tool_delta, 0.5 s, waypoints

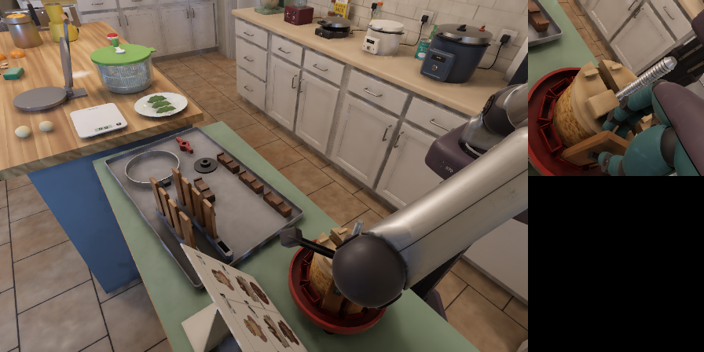R 165 493 281, 0 100 0, 46 0 89, 19, tips 15 28 125, 25 62 126, 6 63 125, -10 42 57, -22 41 52. Base. Camera 1536, 2 66 75, 100 -4 0

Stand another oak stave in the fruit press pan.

R500500497500500500503t500499500i499503499m500504500r500498508l500499506
